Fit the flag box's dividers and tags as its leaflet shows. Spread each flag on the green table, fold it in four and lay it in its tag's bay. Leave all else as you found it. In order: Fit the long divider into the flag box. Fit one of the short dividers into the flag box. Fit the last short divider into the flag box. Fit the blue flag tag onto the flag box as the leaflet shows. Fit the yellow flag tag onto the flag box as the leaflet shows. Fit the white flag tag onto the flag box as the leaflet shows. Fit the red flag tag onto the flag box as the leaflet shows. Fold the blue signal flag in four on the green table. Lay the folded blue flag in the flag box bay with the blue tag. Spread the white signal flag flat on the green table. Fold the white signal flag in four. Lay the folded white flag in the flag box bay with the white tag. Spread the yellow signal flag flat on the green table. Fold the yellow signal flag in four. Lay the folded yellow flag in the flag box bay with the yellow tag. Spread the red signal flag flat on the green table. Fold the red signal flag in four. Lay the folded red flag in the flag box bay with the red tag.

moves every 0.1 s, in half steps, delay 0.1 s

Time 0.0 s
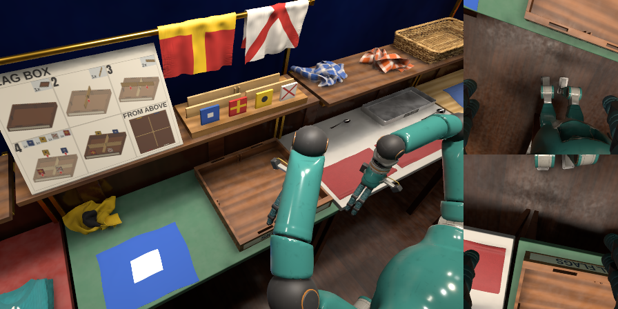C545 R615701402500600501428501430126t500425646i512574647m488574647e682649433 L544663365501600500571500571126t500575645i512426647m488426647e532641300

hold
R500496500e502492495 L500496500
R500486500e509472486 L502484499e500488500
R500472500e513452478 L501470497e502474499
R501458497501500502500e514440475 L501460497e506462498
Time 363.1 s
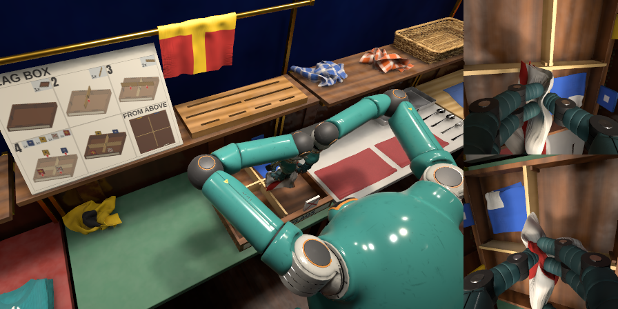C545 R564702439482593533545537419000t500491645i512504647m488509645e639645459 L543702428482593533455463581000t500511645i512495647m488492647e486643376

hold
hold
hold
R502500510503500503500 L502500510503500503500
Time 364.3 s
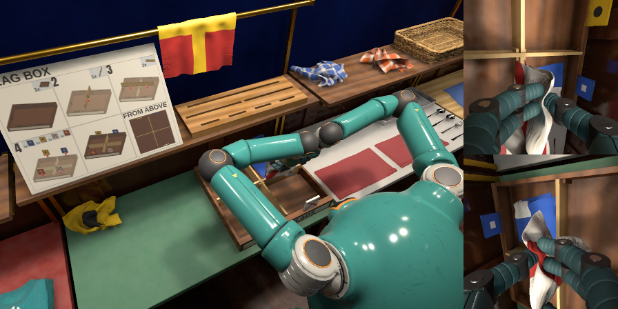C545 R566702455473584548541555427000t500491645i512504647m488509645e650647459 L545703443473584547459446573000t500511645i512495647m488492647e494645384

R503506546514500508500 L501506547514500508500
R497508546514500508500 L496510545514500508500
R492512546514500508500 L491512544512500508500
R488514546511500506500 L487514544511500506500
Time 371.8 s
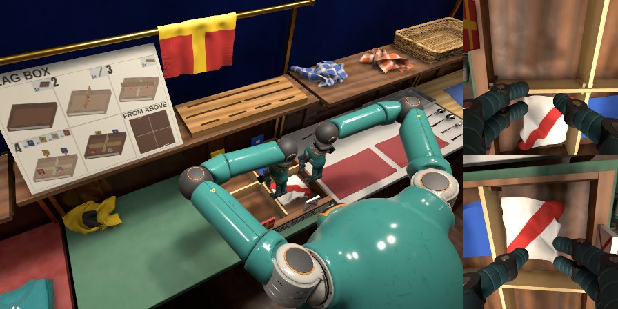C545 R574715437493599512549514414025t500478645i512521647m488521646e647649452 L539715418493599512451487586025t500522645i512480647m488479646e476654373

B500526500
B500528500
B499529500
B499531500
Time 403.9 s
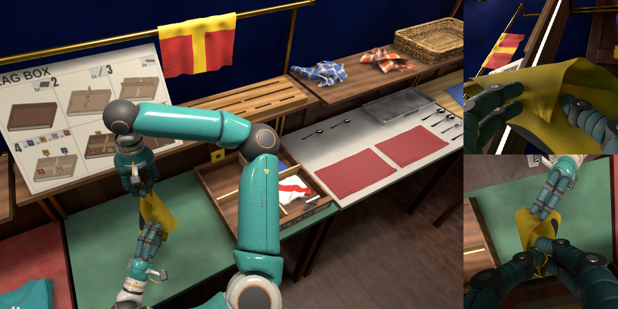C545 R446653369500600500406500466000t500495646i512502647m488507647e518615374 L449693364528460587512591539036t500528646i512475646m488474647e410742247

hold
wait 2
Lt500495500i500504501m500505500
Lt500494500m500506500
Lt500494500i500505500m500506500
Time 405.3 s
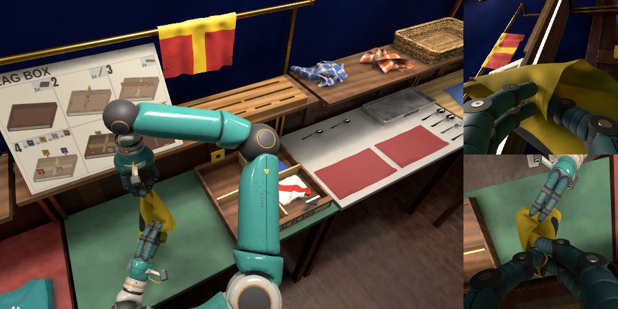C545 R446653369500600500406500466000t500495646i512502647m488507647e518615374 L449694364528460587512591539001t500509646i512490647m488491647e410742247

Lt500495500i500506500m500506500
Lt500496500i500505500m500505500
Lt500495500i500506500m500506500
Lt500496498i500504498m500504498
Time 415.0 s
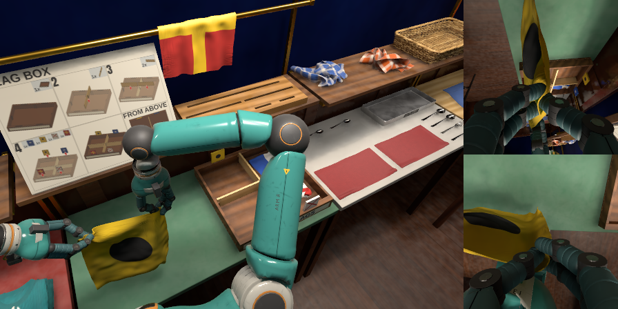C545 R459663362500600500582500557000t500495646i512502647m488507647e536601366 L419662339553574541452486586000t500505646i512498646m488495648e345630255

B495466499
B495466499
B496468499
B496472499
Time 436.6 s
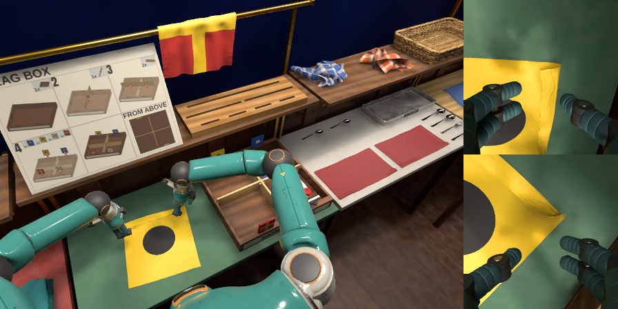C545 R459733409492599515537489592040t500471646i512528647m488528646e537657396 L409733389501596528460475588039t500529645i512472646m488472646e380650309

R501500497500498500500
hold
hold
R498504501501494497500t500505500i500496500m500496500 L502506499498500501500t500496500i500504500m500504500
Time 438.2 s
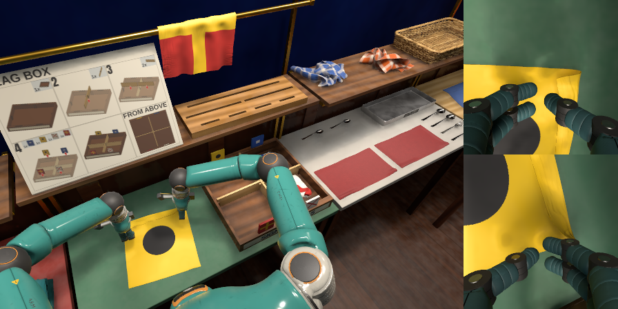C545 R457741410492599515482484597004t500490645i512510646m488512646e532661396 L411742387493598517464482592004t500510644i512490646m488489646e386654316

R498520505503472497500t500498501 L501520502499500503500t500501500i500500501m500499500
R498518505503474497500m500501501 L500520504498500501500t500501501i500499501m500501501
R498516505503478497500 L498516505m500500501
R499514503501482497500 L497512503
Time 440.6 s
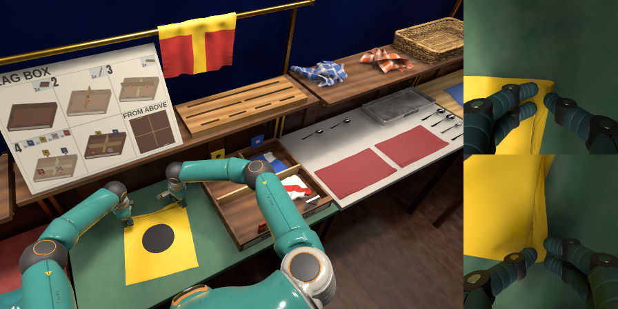C545 R449747427489597520434478572006t500488645i512511646m488511646e523666393 L404747406489597520465478591005t500512646i512489647m488489647e398664325

R493500516502492499500 L492500518
R495498510502494499500 L494500513503500501500
R498496507504492499500 L496496506
R498490501506486500500 L501490502503500503500
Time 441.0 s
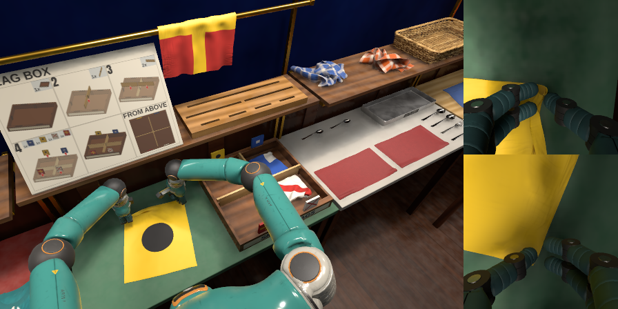C545 R448747430489597521430477568006t500488645i512511646m488511646e522667392 L403747409488597521465476591005t500512646i512489647m488489647e400665326

R501484497508480499500 L501484497506500504500
R503482497509478496500 L500480496506500504500
R502482495509476496500e513478506 L500478496505500502500
R502482493509474496500e516478507 L502480495505500502500e486472492
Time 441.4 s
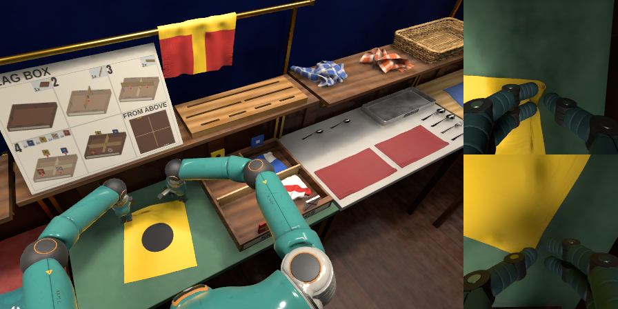C545 R448743429486596525420474554006t500488645i512511646m488511646e524663394 L403743408486596525466472590005t500512646i512489647m488489647e397661325

R505484490507472495500e515482505 L503486490
R507490484502472495500 L506490487
R508494482500472494500 L504494483
R507498480501472491500 L504496483499500498500
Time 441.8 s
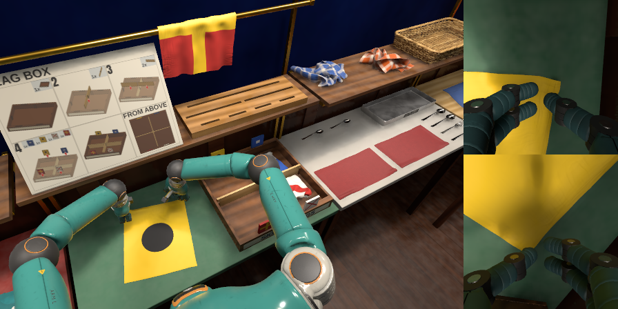C545 R449741426485596525409476535006t500488645i512511646m488511646e527660395 L404741405485595526466470589005t500512646i512489647m488489647e394657323

R507496480502472493500 L504496483
R507496480502472493500 L506496483497500499500
R508494482501472491500 L504494483
R508496482501472491500 L504496483497500499500
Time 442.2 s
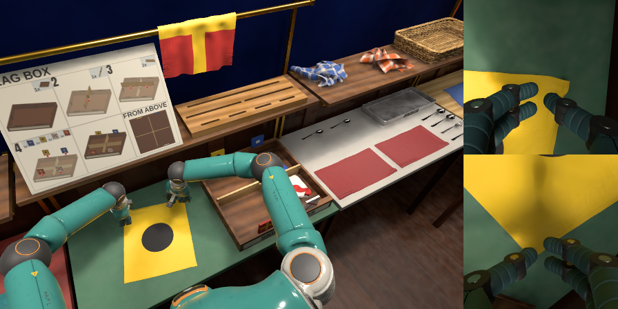C545 R451740422486596523403482515006t500488645i512511646m488511646e529659395 L404740402485596525466471589005t500512646i512489647m488489647e392655321

R508496482500472494500 L504496483
R509496479500472494500 L504496483
R507496480502472493500e504486500 L504496483497500499500
R507496480501472491500 L504496483
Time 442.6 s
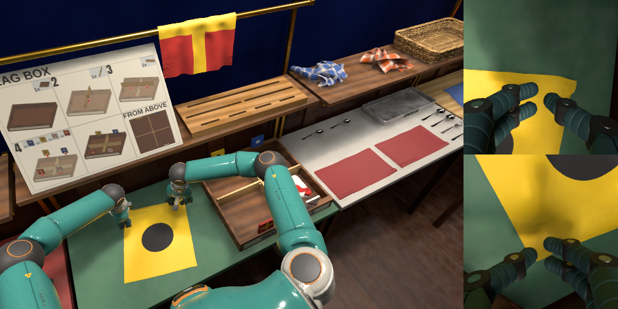C545 R453739418486597521401487494006t500488645i512511646m488511646e531657395 L405739398486596524466473590005t500512646i512489647m488489647e390654319

R507496480501472491500 L504496483
R508496482500472494500 L504496483499500498500
R508496482500472494500 L504496483
R509496479502472493500 L506496483497500499500
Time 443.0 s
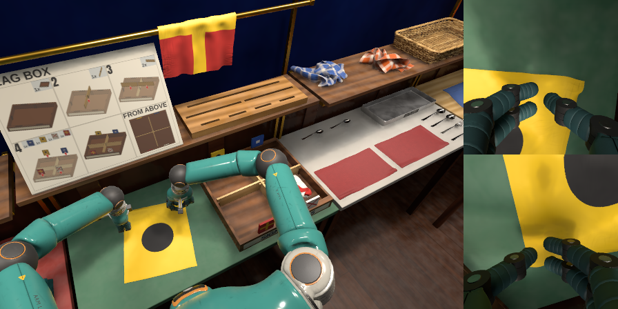C545 R455738414487598518404492473006t500488645i512511646m488511646e533656396 L406738394487596523465473590005t500512646i512489647m488489647e388652317

R507496480501472491500 L504496483
R507496480501472491500 L504496483
R507496480502472493500 L504496483
R508496482502472493500 L504496483497500499500
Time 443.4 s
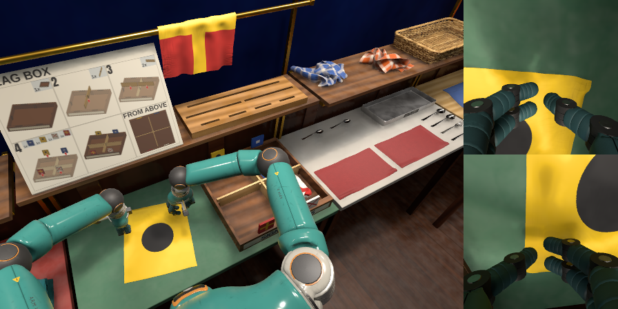C545 R456737409489598517412498453006t500488645i512511646m488511646e533654396 L407737391487597522465474590005t500512646i512489647m488489647e386651315

R508496482500474494500 L505496485
R507496484500478494500e500488500 L504496488
R506496487500482496500 L502498489
R503498490500486496500 L501498491499500498500
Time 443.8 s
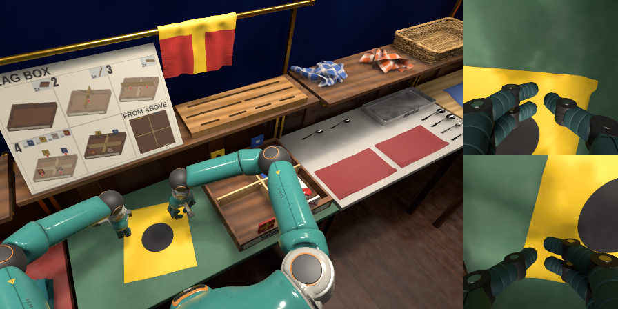C545 R458736406491598515421502439006t500488645i512511646m488511646e534652396 L408736388488597521465476590005t500512646i512489647m488489647e384650314

R502500495
hold
hold
hold
R499500498500494500500t500491500i500509500m500509500 L502500499498500501500t500508500i500492500m500492500
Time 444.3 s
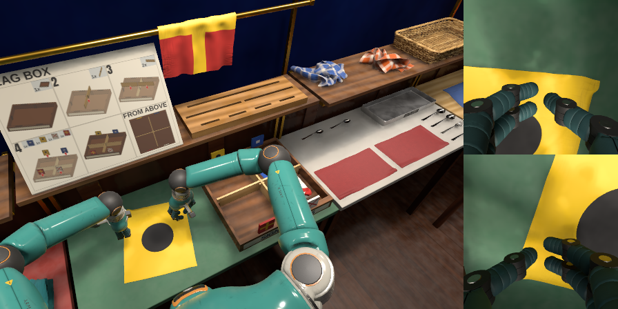C545 R458736405492599515423503437006t500488645i512511646m488511646e533652396 L408736387488597521465476590005t500512646i512489647m488489647e384650313

R500502496499486498500t500483500i500517500m500517500 L501502497497502499500t500517500i500483500m500484500
R502504495499480496500t500483500i500517500m500517500 L503502497497502497500t500518500i500482500m500483500
R502504493499476496500 L502504495495502498500m500488500
R502504493499472496500 L502504495495502498500i500494500
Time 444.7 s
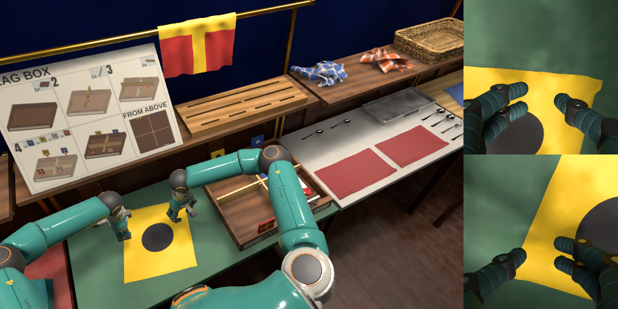C545 R459737404492599513430504428038t500472645i512526646m488526647e534653396 L409737387490598519465478591037t500528646i512474647m488474647e384650314

R502504493499472496500 L502504495495502498500e504498505
R502504493499472496500 L500504496495502498500
R502504493497472497500 L501504497495502498500
R501504491497472497500 L502506495495502498500
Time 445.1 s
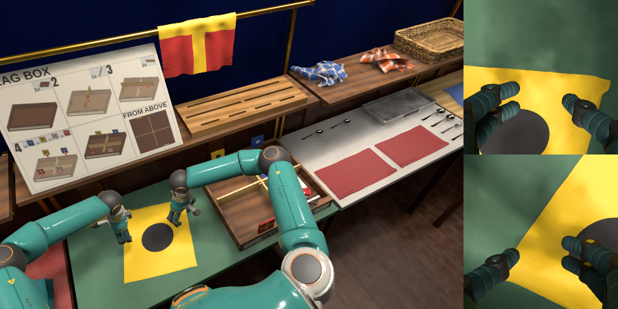C545 R459738402492599510447505415044t500469645i512530646m488530647e534654396 L409737386492598515467483593044t500531646i512470647m488470647e385650314

R502504493499472496500 L502504495495502498500
R501504491499470496500e495496498 L502504495495502498500
R502504493499470496500 L503504497495502498500
R502504493499472496500 L503504497494502496500
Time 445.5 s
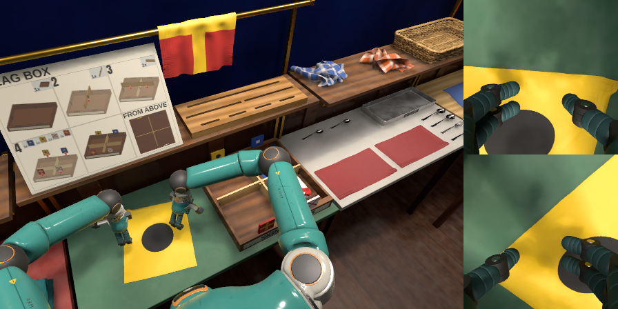C545 R459738401493600507470504405044t500469645i512530646m488530647e533653396 L410738384494599511468487594044t500531646i512470647m488470647e385651315

R503508492498472494500 L504508494494502496500
R502504493499472496500 L502504495495502498500
R501504491499472496500 L502504495495502498500
R503504490499472496500 L502504495495502498500
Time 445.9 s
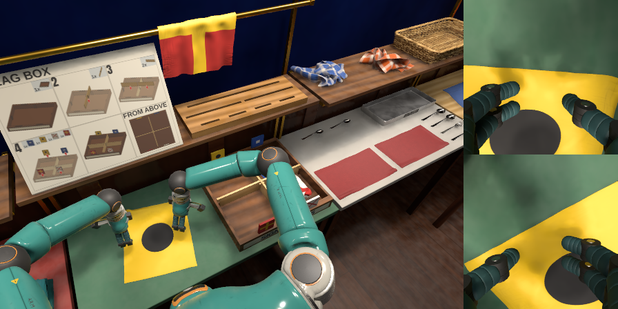C545 R460739399495600504488504401044t500469645i512530646m488530647e533655396 L410739383496600508469492595044t500531646i512470647m488470647e386652315

R501504491496472495500 L502504495495502498500
R501504491497472497500 L501504497495502498500
R502504493499472496500 L501504497495502498500
R502504493499472496500 L502504495495502498500
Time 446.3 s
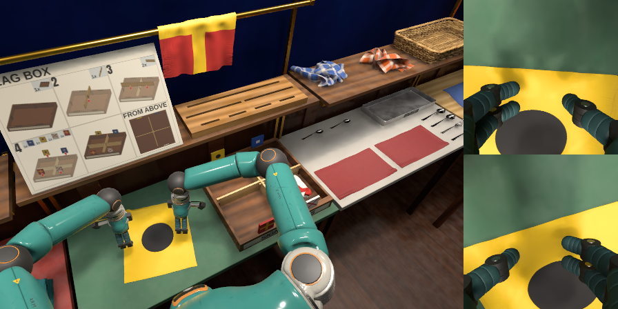C545 R460740397497600501509502400044t500469645i512530646m488530647e532656395 L411740382498600504470496595044t500531646i512470647m488470647e386654316

R500506494499472496500e489498500 L504508494495502498500
R500516496499478496500 L503518497495502498500
R501524497499486498500 L501526497
R501530497 L500528500
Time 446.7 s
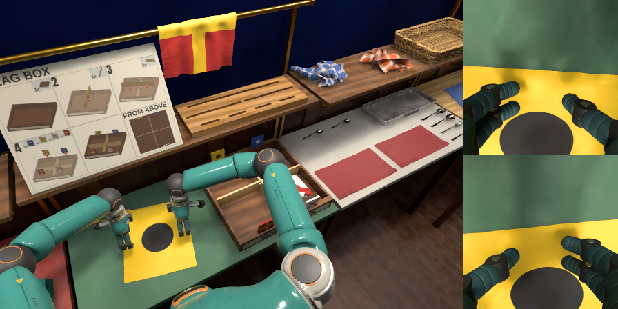C545 R460743396500600500527500404044t500469645i512530646m488530647e530657395 L412743381500600500472500596044t500531646i512470647m488470647e387656317

R501530497500498500500 L500528500
R500518500 L500518500
hold
R500500500
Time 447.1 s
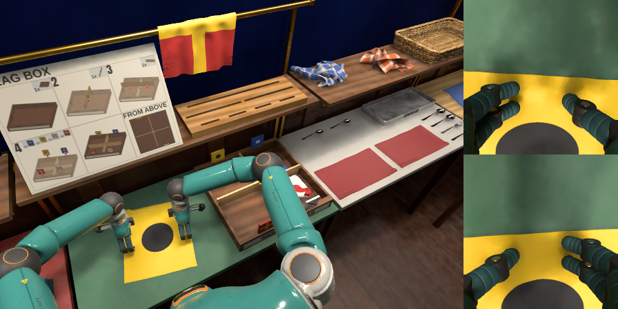C545 R460748396500600500529500404044t500469645i512530646m488530647e529659395 L412748381500600500472500596044t500531646i512470647m488470647e387659317

hold
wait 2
L500502500
R500504500 L500504500
R500506500 L500506500
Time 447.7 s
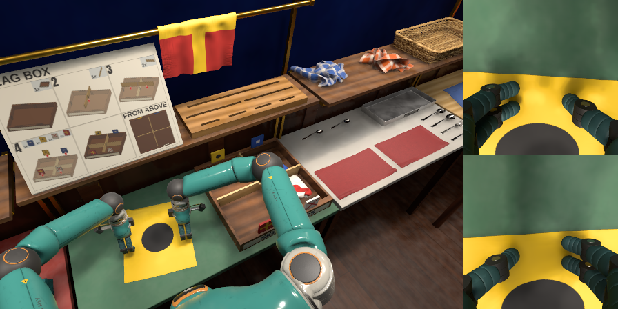C545 R460748395500600500528500404044t500469645i512530646m488530647e529660395 L412748381500600500472500596044t500531646i512470647m488470647e387659317

R500508500 L500506500
R500506500 L500504500
R500506500 L500506500
R500506500
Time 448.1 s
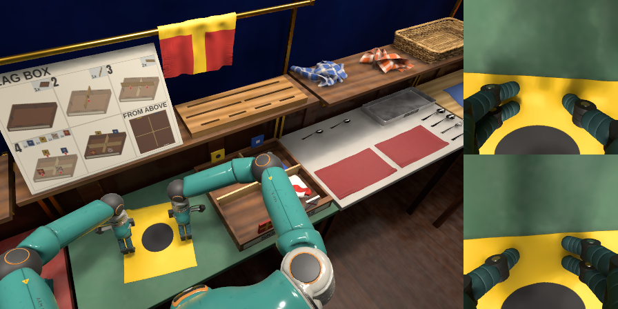C545 R460749395500600500528500404044t500469645i512530646m488530647e529660395 L412749381500600500472500596044t500531646i512470646m488470647e387660317

R500508500
L498506501
Lm500499500
hold
Ri500501501m500501500
hold
L498504501497500499500
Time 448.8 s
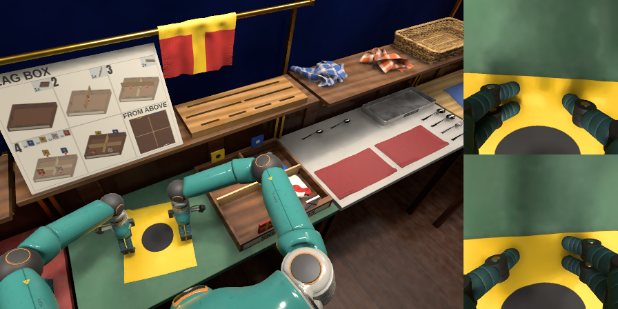C545 R460749395500600500528500404044t500469645i512530646m488530646e529661395 L412749381500600500472500596043t500531646i512470646m488471646e388660318

Rt500500501 L498506501495500498500i500499501
L498504501495500498500
hold
hold
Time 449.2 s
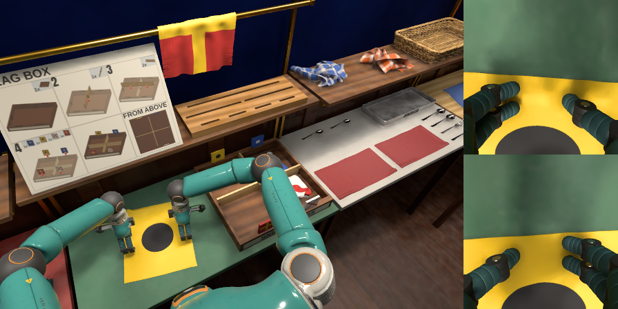C545 R460749396500600500528500404044t500470646i512530646m488530646e529660395 L412749381501600497472503596044t500531646i512470647m488470646e389661318

L500506500
Rt500499500
hold
hold
Rt500499500
Li500499500
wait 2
Rt500504500i500495500m500495500 L499506498t500495500i500505500m500505500
Rt500505500
R500506500 L499508498
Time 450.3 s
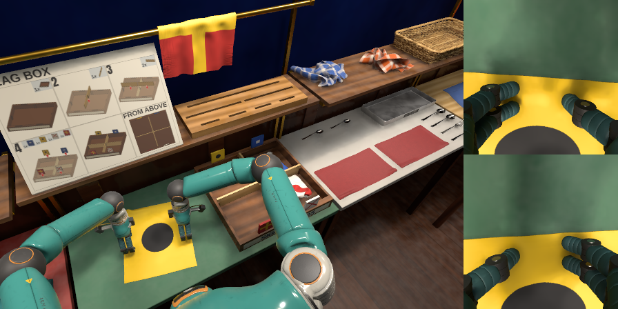C545 R460749395500600500528500404041t500470645i512529646m488528646e529661395 L412749381501600497472503596040t500530646i512472647m488472646e389661318

Rt500505500i500495500m500496500 Lt500495500i500505500m500505500
Rt500505500m500496500 Lt500495500i500505500
Ri500496500m500496500 L499506498t500495500m500504500
Rt500504500i500496500m500496500 Lt500495500i500505500m500504500
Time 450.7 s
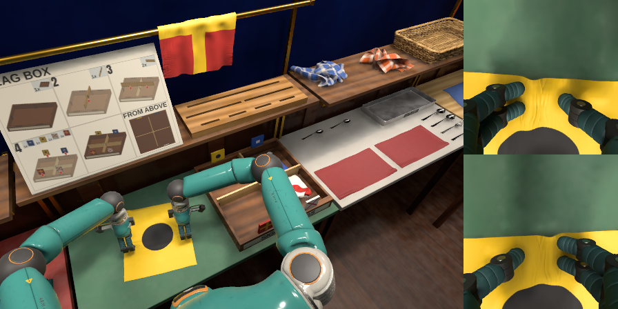C545 R460749396500600500528500404031t500476645i512524646m488523646e529661395 L412749382501600497472503596031t500526646i512477646m488477646e388661318

Rt500504500i500496500m500496500 Lt500495500m500504500
Rt500504500i500496500m500496500 L499508498t500494500i500505500m500504500
Rt500504500i500496500m500496500 Lt500494500i500505500m500504500
Rt500504500i500496500m500496500 Lt500494499m500504500
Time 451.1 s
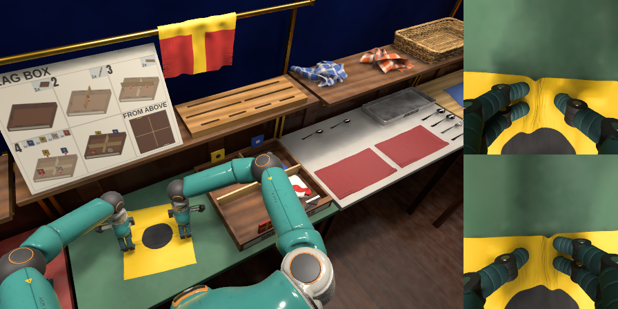C545 R460749396500600500528500404022t500480645i512519646m488518646e529661395 L412749382501600497472503596021t500521646i512482646m488482646e389661318

Rt500504500i500496500m500496500 Lt500494499i500505500m500504500
R502508499t500504500m500496500 Lt500494499i500504500m500504500
Rt500504500i500496500m500496500 Lt500495500i500504500m500504500
R502506499t500504501i500497501m500496501 Lt500496500i500504500m500504500
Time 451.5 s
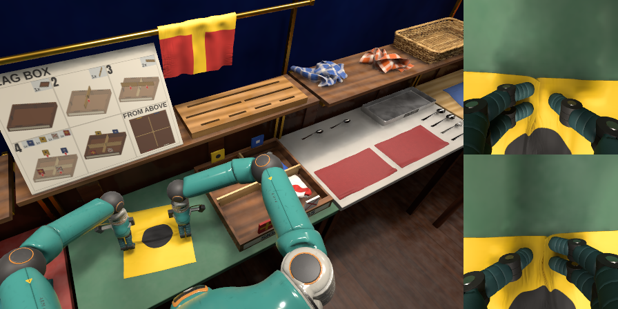C545 R460749396500600500528500404014t500484645i512515646m488515646e529661395 L412749381501600497472503596011t500515645i512487646m488486646e389661318

Ri500497501m500496501 Lt500496500i500504500m500504500
Rt500504500i500496500m500495500 Lt500496500i500504500m500505500
Rt500505500i500495500m500494500 Lt500496500i500504500m500505500
Rt500505500i500495500m500494500 Lt500495500i500504500m500505500
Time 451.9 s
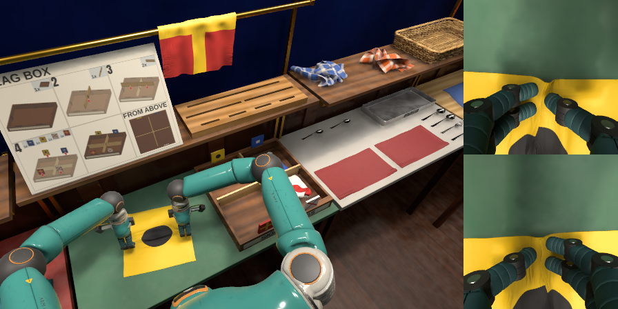C545 R460749396500600500528500404006t500488646i512512647m488510647e529660395 L412749382501600497472503596004t500512646i512490646m488490647e389661318

Rt500501500i500495500m500494500 Lt500495500i500504500m500506500
Ri500494500m500493499 L499508498t500499499i500505500m500501499
Rt500500499i500494499m500497498 L499508498t500499499i500506500m500501499
Ri500493499 Li500507499
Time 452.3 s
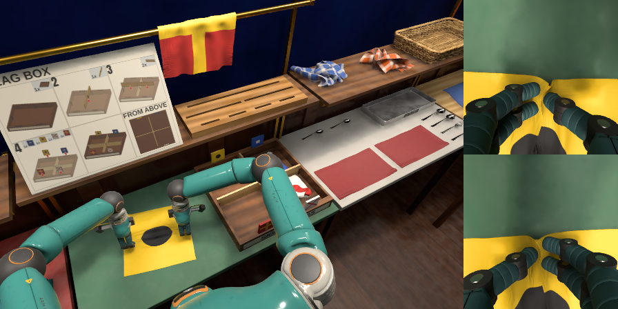C545 R460749395500600500528500404003t500488646i512508647m488507648e529660395 L412749381501600497472503596003t500512646i512493647m488491647e389661318

R501506502i500496499m500499499 Lt500495499i500502499m500504499
Rt500505498i500496498m500495498 L498506501t500492497i500504498m500506498
Rt500508497i500495497m500492497 Lt500489496i500506497m500508497
Rt500510497i500493497m500491497 L499506498
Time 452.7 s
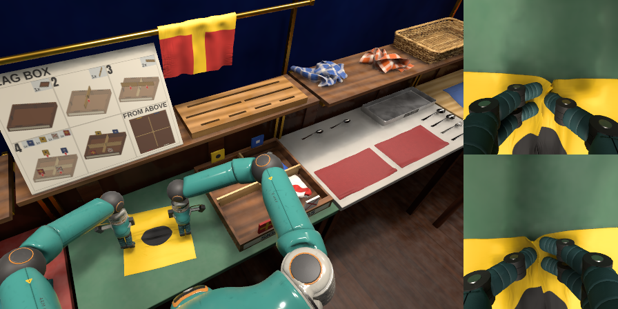C545 R460749395500600500528500404001t500488645i512506647m488506647e529660395 L412749381501600497472503596002t500512646i512494647m488491647e389661318

Rt500509497 Lt500490496
hold
hold
R502508499 L499508498
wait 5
R502506499
hold
hold
hold
hold
R500508500
hold
R502506499
hold
